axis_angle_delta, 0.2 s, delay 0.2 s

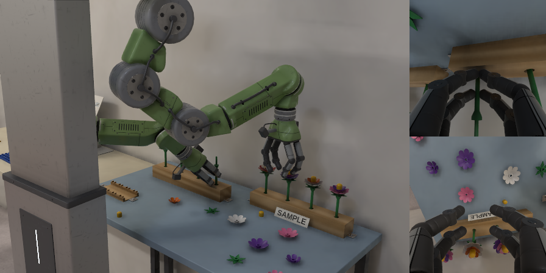R 391 -361 976, 0 0 -100, 24 97 0, 36, tips 18 -26 147, 18 26 147, -18 26 147, -18 -26 147. L 458 -62 852, 66 -24 -71, 32 95 -2, 0, tips 18 8 146, 18 -6 146, -18 -10 147, -18 10 147. Base. Camera -741 -971 1453, 75 59 -29, 62 -78 1

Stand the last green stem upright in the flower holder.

right position: 0.0 0.0 0.0; gripper: 3.7; thumb: 0.0 -0.1 0.0; index: 0.0 0.1 0.0; middle: 0.0 0.0 0.0; ring: 0.0 -0.1 0.0
left position: 0.0 0.0 0.0; gripper: 2.5; thumb: 0.0 1.3 0.1; index: 0.0 -1.5 0.1; middle: 0.0 -1.1 -0.1; ring: 0.0 1.2 0.0
